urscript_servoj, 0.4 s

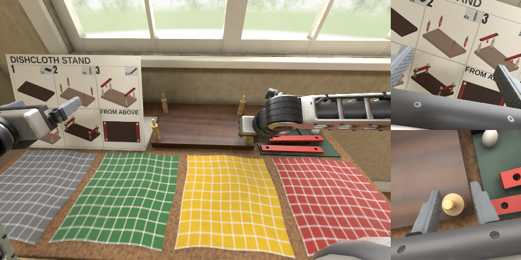R joints 91 75 -104 134 45 -76 87, 416 -313 53, 54 -20 -82, -35 -94 0, 40. L joints 19 10 0 136 15 -76 3, 507 202 217, 96 -17 -21, -18 -98 0, 110. Torso joints 307. Base. Head -18 42. Camera 119 -26 407, 71 -23 -67, -31 -95 0
servoj([1.5822, 1.3157, -1.8178, 2.3387, 0.7902, -1.3288, 1.5270]) # right
rq_move(163) # right
servoj([0.3390, 0.1658, -0.0070, 2.3674, 0.2611, -1.3236, 0.0437]) # left
rq_move(0) # left
set_torso([0.307])
set_base([0.000, 0.000, 0.0000])
set_head([-0.3149, 0.7344])

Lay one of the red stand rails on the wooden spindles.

servoj([1.6124, 1.3360, -1.7871, 2.3946, 0.8351, -1.3816, 1.5246]) # right
set_base([0.000, 0.000, -0.0003])
